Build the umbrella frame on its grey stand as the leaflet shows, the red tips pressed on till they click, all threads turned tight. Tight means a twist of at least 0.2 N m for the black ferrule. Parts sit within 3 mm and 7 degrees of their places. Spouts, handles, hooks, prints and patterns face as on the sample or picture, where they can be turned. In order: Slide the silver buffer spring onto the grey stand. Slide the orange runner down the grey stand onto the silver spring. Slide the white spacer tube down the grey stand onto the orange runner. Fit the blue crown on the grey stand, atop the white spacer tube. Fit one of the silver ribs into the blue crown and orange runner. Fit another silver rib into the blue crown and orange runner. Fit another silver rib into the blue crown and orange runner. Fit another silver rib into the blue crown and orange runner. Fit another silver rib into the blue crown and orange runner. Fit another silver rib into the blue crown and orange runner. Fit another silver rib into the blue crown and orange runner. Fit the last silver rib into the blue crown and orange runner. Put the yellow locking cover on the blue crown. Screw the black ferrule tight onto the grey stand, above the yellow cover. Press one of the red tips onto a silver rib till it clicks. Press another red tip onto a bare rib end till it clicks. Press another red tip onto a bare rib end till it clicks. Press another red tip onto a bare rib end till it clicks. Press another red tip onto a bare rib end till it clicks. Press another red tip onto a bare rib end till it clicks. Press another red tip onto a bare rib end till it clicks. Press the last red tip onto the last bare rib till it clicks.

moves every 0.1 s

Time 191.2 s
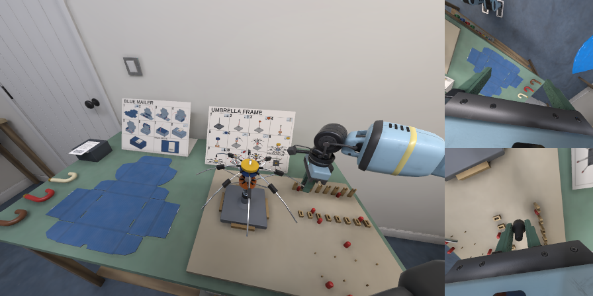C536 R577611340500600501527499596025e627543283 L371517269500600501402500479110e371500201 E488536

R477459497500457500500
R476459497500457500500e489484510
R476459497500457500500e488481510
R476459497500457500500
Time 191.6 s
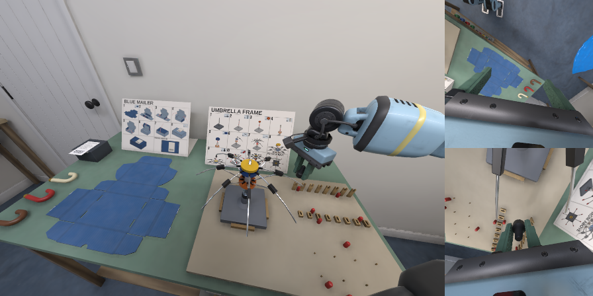C536 R565591339500600501455499589025e622537287 L371518269500600501402500479110e370500201 E488536

R476461497499458500500
R475463497499458500500
R472468496500457500500
R468474496500457500500e479485513
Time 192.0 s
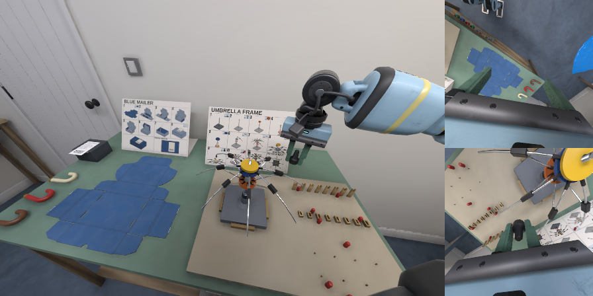C536 R554575338500600500410500544025e615531293 L371518269500600501402500479110e370500201 E488536

R464481496500458500500
R460487496500458500500
R457494495500457500500
R455498494500458500500e469495516
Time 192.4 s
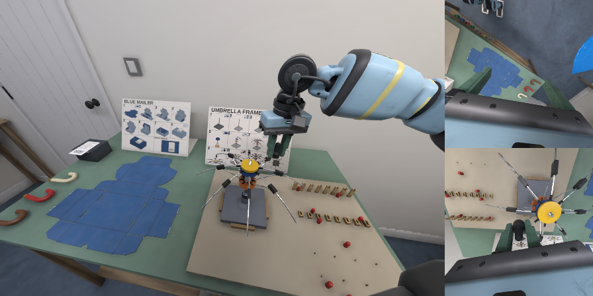C536 R536568336500600500402500480025e603527300 L371518269500600501402500479110e370500201 E488536

R460500495500464500500
R468500496500471500500
R479503498500480501500
R488503499501489501500
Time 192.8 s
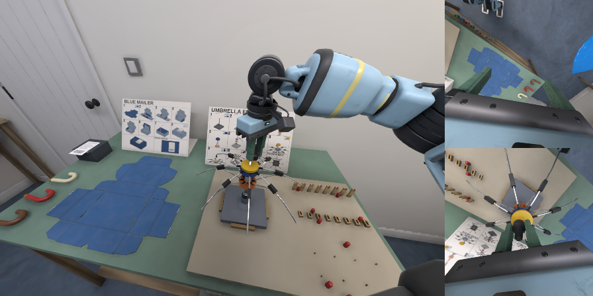C536 R522569334500600500420500439025e592526305 L371518270500600501402500479110e371500202 E488536

R495503499500495500500
R499501500500499500500
hold
hold
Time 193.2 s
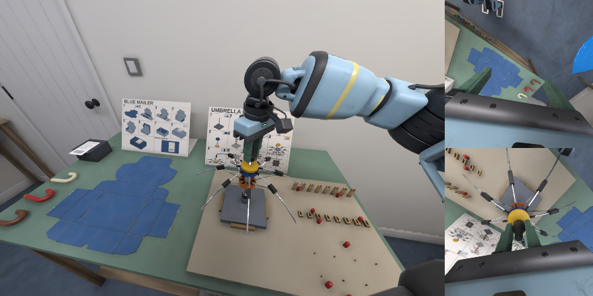C536 R521570334500600500423500436025e591527306 L371518269500600501402500479110e370500201 E488536

hold
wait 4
R500501500500486500500
R499502501500473500500
R499503501500475500500
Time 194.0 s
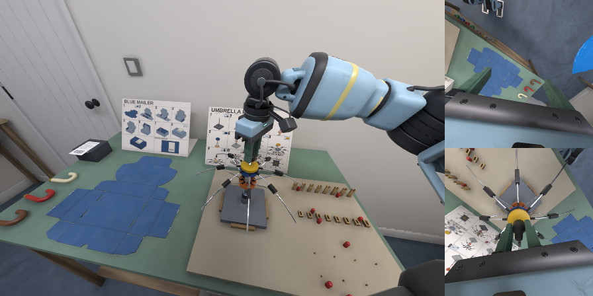C536 R521570334500600501437500422025e591528306 L371518269500600501402500479110e370500202 E488536

R500504501500482500500e501501500
R500507500500491500500
R500508500
R500505500500500500500
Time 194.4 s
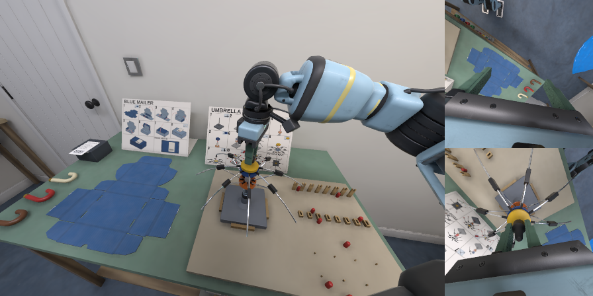C536 R520572335500600501451501413025e591528306 L371518269500600501402500479110e370500202 E488536

hold
hold
R500500500
hold
R500502500
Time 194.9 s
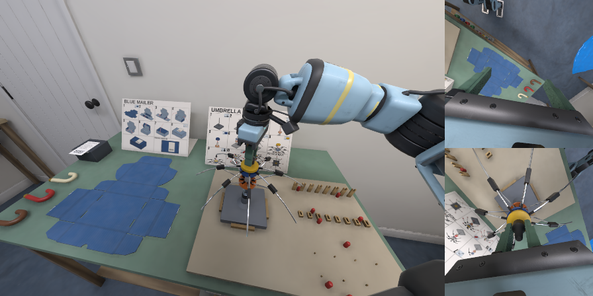C536 R521573334500600500451500413025e591529306 L371518269500600501402500479110e370500201 E488536

R500503500500504500500
R500503500500525500500
R500502500500547500500
R500502500500557500500e500494499
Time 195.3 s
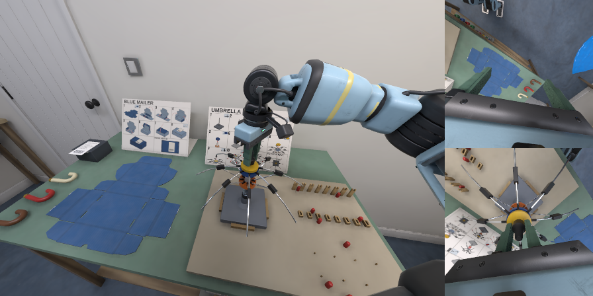C536 R521573335500600501430501428025e591529306 L371518269500600501402500479110e370500202 E488536

R500502500500559500500
R500502500500559500500
R500502500500559500500e499492498
R500502500499560500500
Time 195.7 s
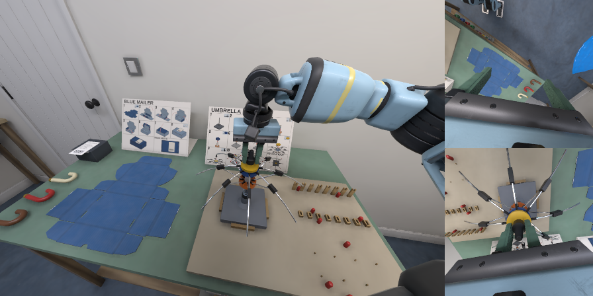C536 R521574335500600501402500519025e591526305 L371518270500600501402500479110e370500202 E488536

R500502500499559499500
R500502500500558499500
R500502500500559499500e499493498
R500502500500559500500
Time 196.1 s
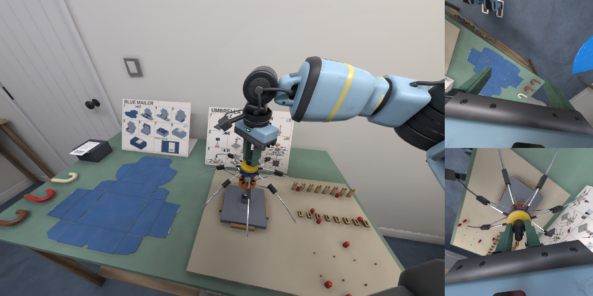C536 R521574335500600500454500589025e591523305 L371518270500600501402500479110e370500202 E488536

R500502500500558500500e499490497
R500502500500559499500
R500502500500559499500
R500502500500559500500
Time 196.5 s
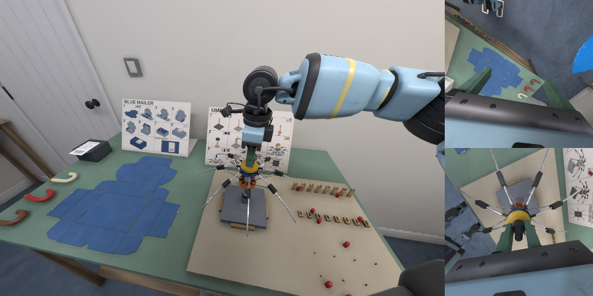C536 R521574335500600500529500596025e591519303 L371518270500600501402500479110e370500202 E488536

R500502500500558500500e498491497
R500502500499558500500
R500502500499559499500
R500502500499559499500
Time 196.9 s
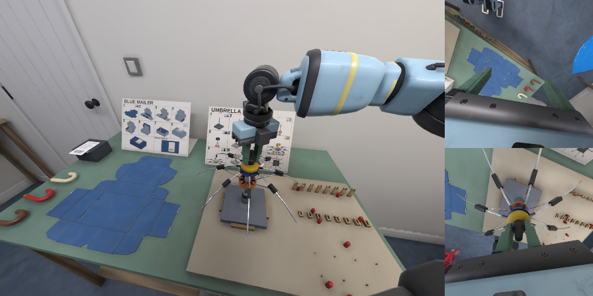C536 R521573334500600500593500537025e590515302 L371517269500600501402500479110e370500202 E488536

R500502500500559500500e498489496
R500502500500559499500
R500502500500559499500
R500502500500558499500e496488495
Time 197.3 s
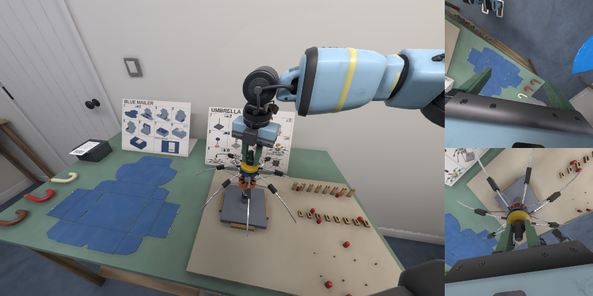C536 R521574335500600500581501442025e589511300 L371518270500600501402500479110e370500202 E488536

R500502500500558499500
R500502500500559500500
R500502500500555500510
R500502500499534499508
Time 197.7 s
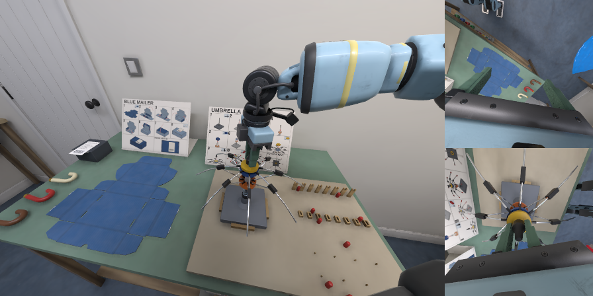C536 R521574335500600501508501400030e587506298 L371518269500600501402500479110e370500202 E488536

R500500500500507500500
R500498500500477500500
R500499500500453500500e503507503
R500500501500443500500
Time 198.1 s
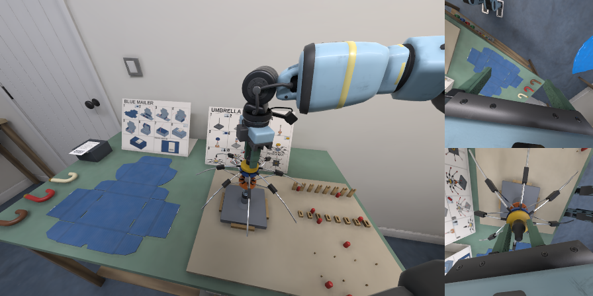C536 R521574334500600500534500406033e588507299 L371518269500600501402500479110e370500201 E488536

R500500500500441500500
R500500500500441501500
R500500500500441501500e503510504
R500500500500442500500
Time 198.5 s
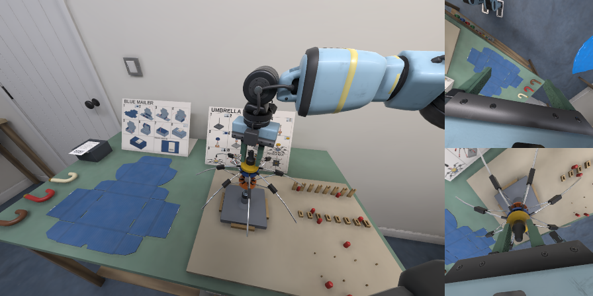C536 R521574334500600500595500467033e590513301 L371518269500600501402500479110e370500201 E488536

R500500500500442500500
R500501500500441500500e503509503
R500500500500441501500
R500500500500442500500
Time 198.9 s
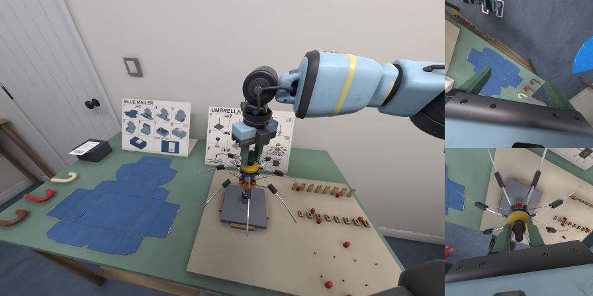C536 R521574335500600500585500553033e590517303 L371518270500600501402500479110e370500201 E488536

R500501500500442500500e501509503
R500500500500442500500
R500500500500441500500e501506502
R500500500500441500500
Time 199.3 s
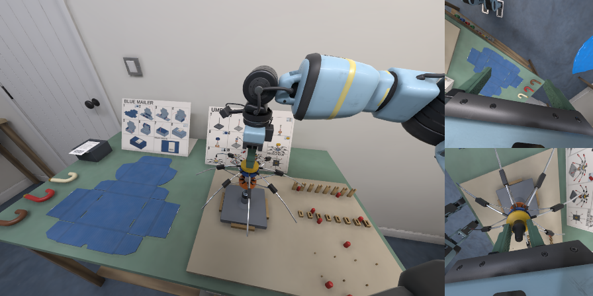C536 R521574335500600500512500599033e591521304 L371518269500600501402500479110e370500201 E488536

R500500500499441500500
R500501500499441500500e502509502
R500500500500441501500
R500500500500442501500e502506501
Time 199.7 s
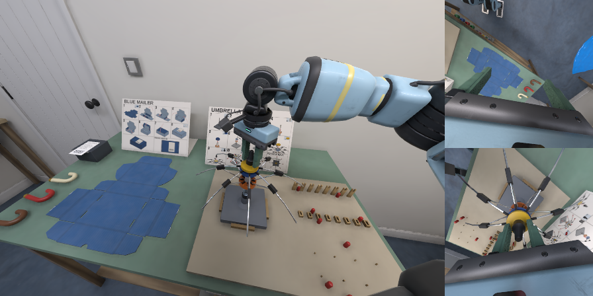C536 R521574334500600500430500572033e591524305 L371518269500600501402500479110e370500201 E488536

R500500500500442500500
R500500500500442500500
R500500500500441500500e500505501
R500500500500441500500
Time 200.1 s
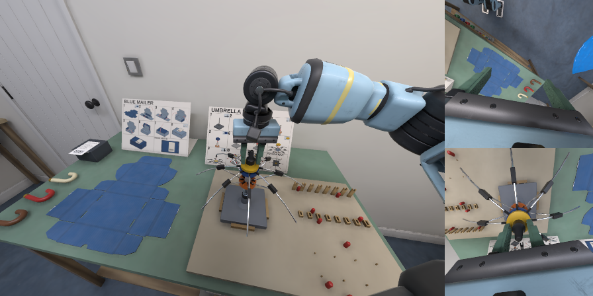C536 R521574334500600500400500491033e591527305 L371518269500600501402500479110e370500201 E488536

R500500500500441500500
R500500500500441500500e500504501
R500500500500446500467
R500500500500466500500
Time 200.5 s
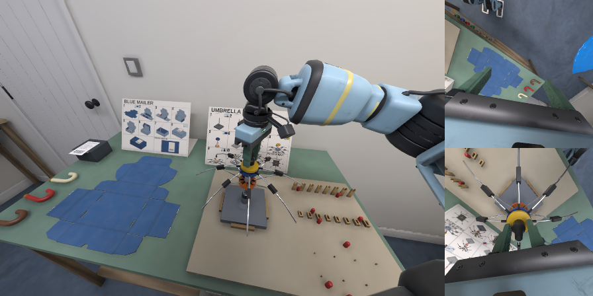C536 R521574335500600501435501424033e591529306 L371518269500600501402500479110e370500201 E488536

hold
hold
hold
hold
R500501500500525500500
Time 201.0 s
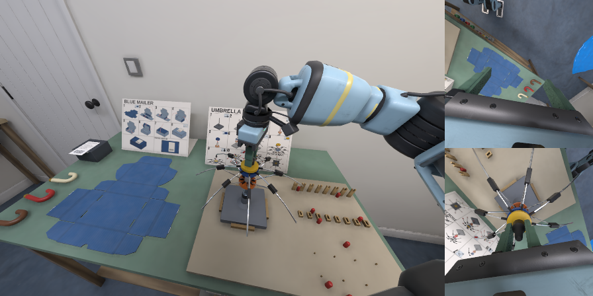C536 R521574335500600501451501413025e591530306 L371518270500600501402500479110e370500202 E488536

R500501500500549500500
R500501500500558500500e501492498
R500501500500559500500
R500501500500559500500
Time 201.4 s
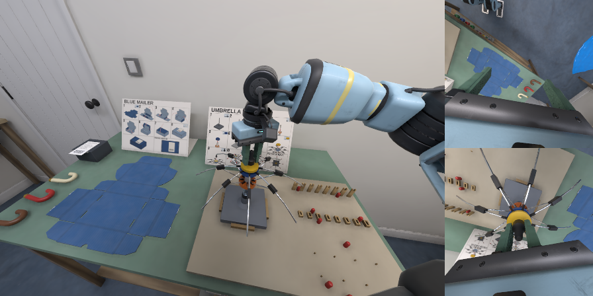C536 R521574335500600501403500475025e591527306 L371518269500600501402500479110e370500202 E488536

R500501500500559500500
R500501500500558500500e500494498
R500501500500559500500
R500501500500559500500e499492498
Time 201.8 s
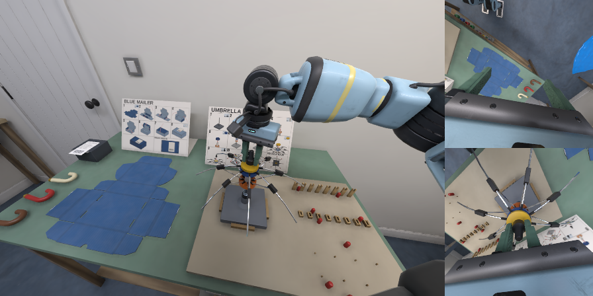C536 R521573334500600501414500550025e591524305 L371517269500600501402500479110e370500201 E488536

R500501500499558500500
R500501500500559500500
R500501500500559499500e498492498
R500501500499558499500
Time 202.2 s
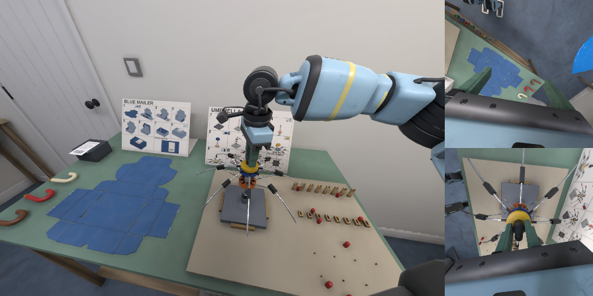C536 R521574335500600500485499599025e591521304 L371518270500600501402500479110e370500202 E488536

R500501500500559499500
R500501500500559500500e499491497
R500501500500559500500
R500501500500559499500
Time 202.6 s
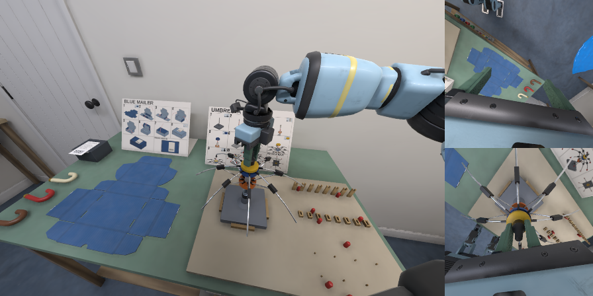C536 R521574335500600500575500566025e591518303 L371518269500600501402500479110e370500202 E488536

R500501500500558500500e497490497
R500501500500559500500
R500501500500559499500
R500501500499559500500e497489496
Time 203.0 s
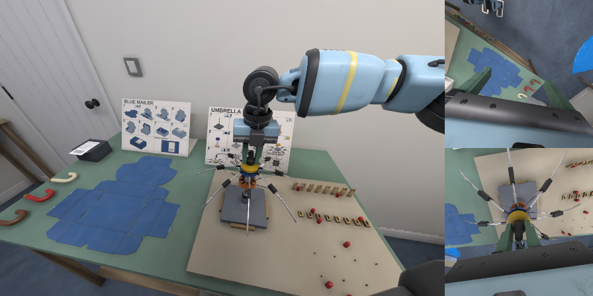C536 R521574335500600501598500483025e590514301 L371518269500600501402500479110e370500202 E488536

R500501500500559500500
R500501500500559499500
R500501500500558499500
R500501500500558499500
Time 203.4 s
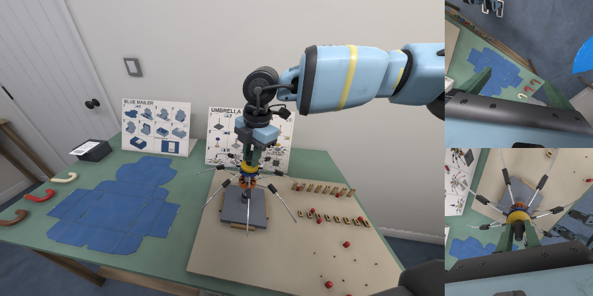C536 R521574335500600501549501413025e588509299 L371518269500600501402500479110e370500202 E488536

R500501500499555500510e495488495
R500501500499534500508
R500501500500512499500
hold
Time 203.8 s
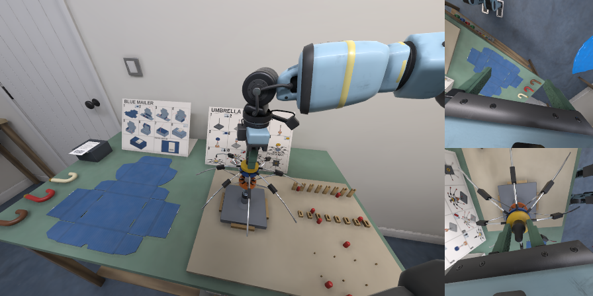C536 R521574335500600500498500400033e587506298 L371518270500600501402500479110e370500202 E488536

R500499500500496500500
R500499500500475501500
R500500500500453500500
R500501500500443500500
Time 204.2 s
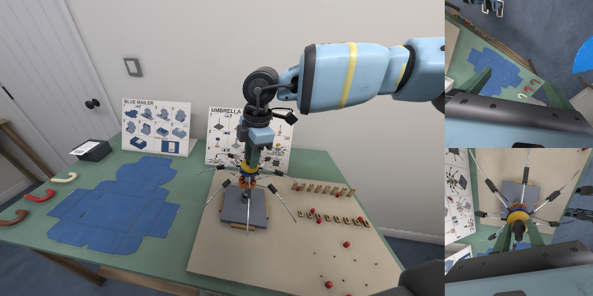C536 R521574335500600501523501403033e588508299 L371518270500600501402500479110e370500202 E488536

R500500501500441500500e504510504
R500500500500441500500
R500500500500442500500
R500501500499441500500
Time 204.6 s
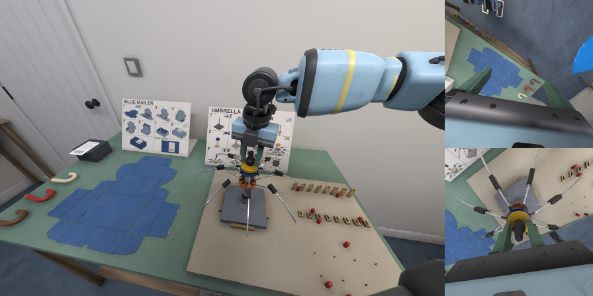C536 R521574335500600500594500467033e590513301 L371518270500600501402500479110e370500202 E488536

R500500500500441501500e503509503
R500500500500441501500
R500500500500441500500
R500500500500442500500e501509503
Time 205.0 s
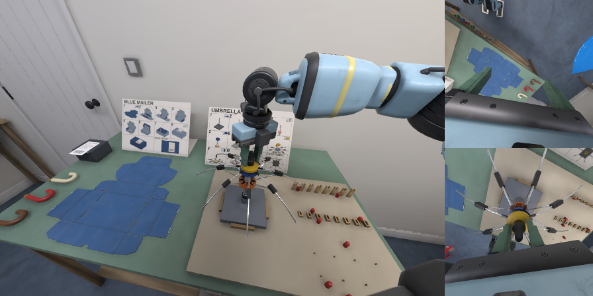C536 R521574335500600500590500543033e590518303 L371518270500600501402500479110e370500202 E488536

R500500500500442501500
R500500500500441500500e501506502
R500500500500441500500
R500500500500441500500
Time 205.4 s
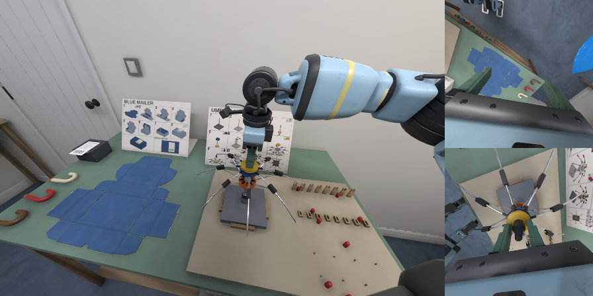C536 R521574335500600500523500597033e591521304 L371518270500600501402500479110e370500201 E488536

R500501500500442500500e502509502
R500500500500442501500
R500500500500441500500e500506502
R500499500500441500500
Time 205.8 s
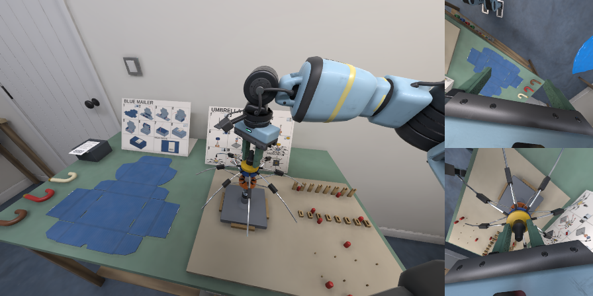C536 R521574335500600501431500572033e591524305 L371517269500600501402500479110e370500201 E488536

R500500500500441500500
R500502500500442500500e500506502
R499500500500441500500
R500499500500441500500
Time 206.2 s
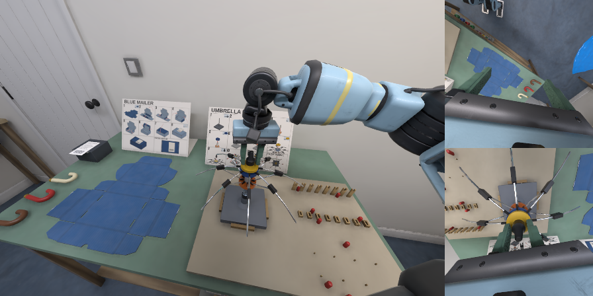C536 R520574335500600501400500491033e591528306 L371518270500600501402500479110e370500202 E488536

R500500500499441500500e500504501
R500501500499442500500
R500500500500446500467
R500500500500466500500
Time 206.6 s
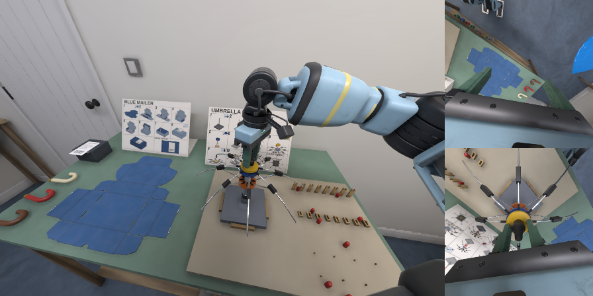C536 R521575335500600500443500418029e591530307 L371518270500600501402500479110e370500202 E488536

R500500500500488500500
hold
hold
hold
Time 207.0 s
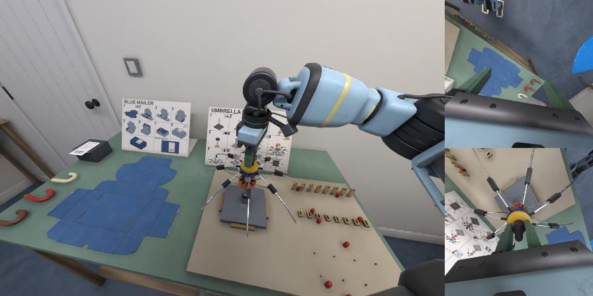C536 R521575335500600500452501412025e591531307 L371518270500600501402500479110e370500202 E488536

R500500500500525500500
R500500500500550500500e501492498
R500500500500558500500
R500500500500558500500
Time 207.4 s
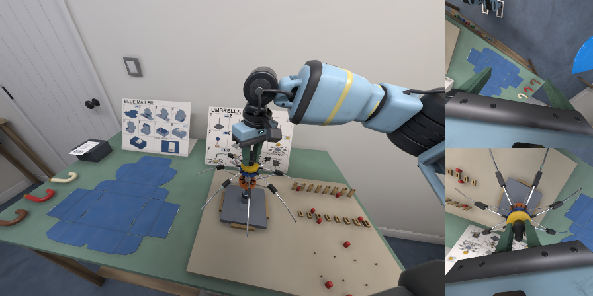C536 R521574335500600500411500454025e591528306 L371518269500600501402500479110e370500202 E488536

R500500500500559500500
R500500500500559499500e500493499
R500500500500559499500
R500500500500559499500
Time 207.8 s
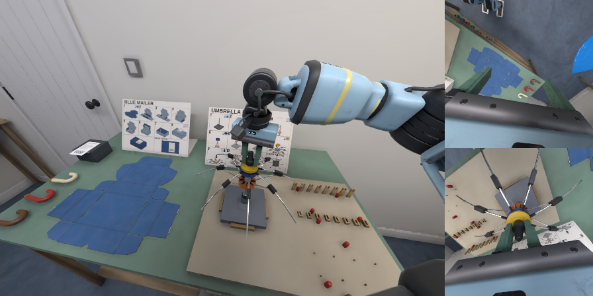C536 R521575335500600500409500540025e591526306 L371518270500600501402500479110e370500202 E488536

R500500500500559499500e500491497
R500500500500558499500
R500500500500559499500
R500500500500559499500
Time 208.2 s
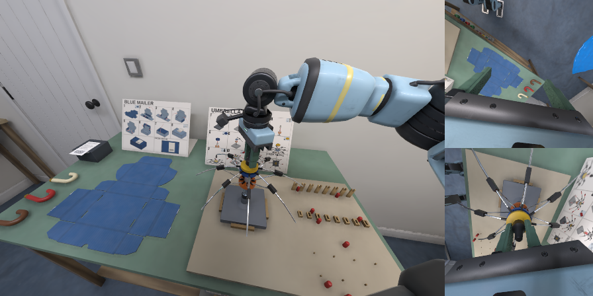C536 R521575335500600500474500597025e591523305 L371518270500600501402500479110e370500202 E488536

R500500500500559500500e499490497
R500500500500559500500
R500500500500559500500
R500500500500559499500
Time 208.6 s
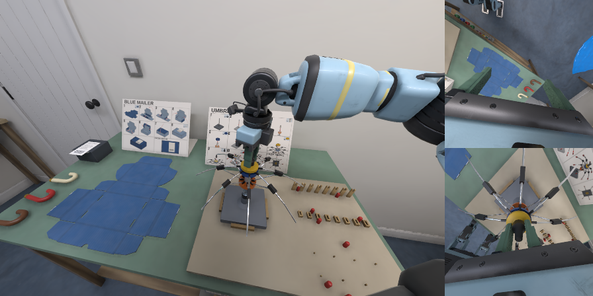C536 R521575335500600500559500581025e591520304 L371518270500600501402500479110e370500202 E488536

R500500500500559499500e497490497
R500500500500559500500
R500500500500558500500
R500500500500559500500e498489496
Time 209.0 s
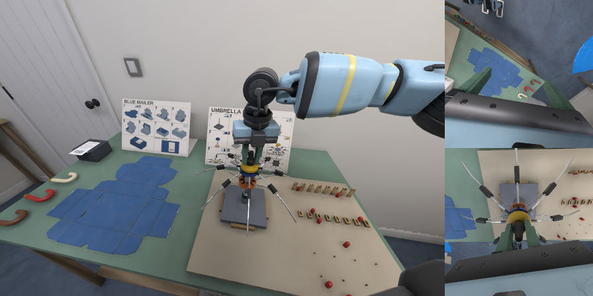C536 R521574335500600500600500494025e590516302 L371518270500600501402500479110e370500202 E488536

R500500500500559499500
R500500500500559499500
R500500500500558499500e496488495
R500500500500558499500
